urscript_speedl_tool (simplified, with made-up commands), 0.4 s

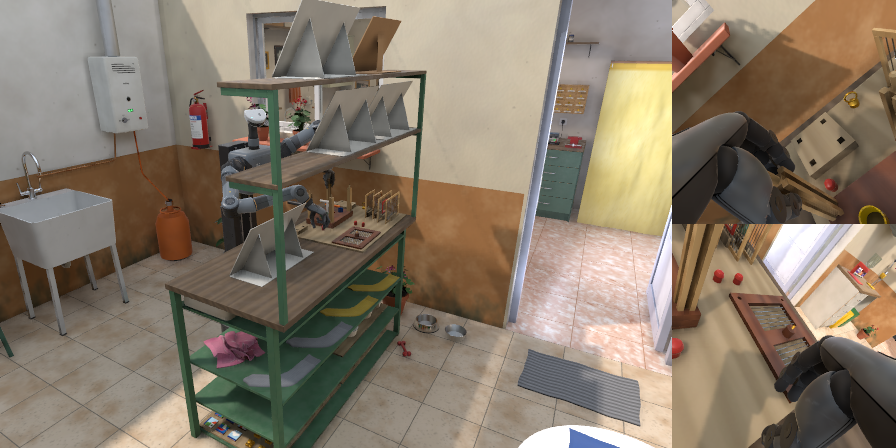R -89 862 2200, 0 100 0, 100 0 3, 37, tips 17 20 124, 26 73 125, 6 73 125, -13 40 67. L -42 768 2644, -2 100 2, -51 0 -86, 20, tips 16 -29 123, 25 -65 124, 6 -65 125, -14 -43 56. Base. Camera 1857, 0 36 93, 100 0 0

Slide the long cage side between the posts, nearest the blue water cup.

right: speedl(in_tool([0.000, 0.000, 0.000, 0.00, 0.00, 0.00]), a=5)
right: rq_move(158)
right: set_thumb([0.000, 0.000, 0.000])
right: set_index([0.000, 0.000, 0.000])
right: set_middle([0.000, 0.000, 0.000])
right: set_ring([0.000, 0.000, 0.000])
left: speedl(in_tool([0.005, -0.001, -0.119, 0.00, 0.00, 0.02]), a=5)
left: rq_move(175)
left: set_thumb([0.002, 0.012, 0.000])
left: set_index([0.000, -0.007, 0.000])
left: set_middle([0.000, -0.012, 0.000])
left: set_ring([0.000, 0.001, 0.011])
set_base([0.000, 0.000, 0.000])
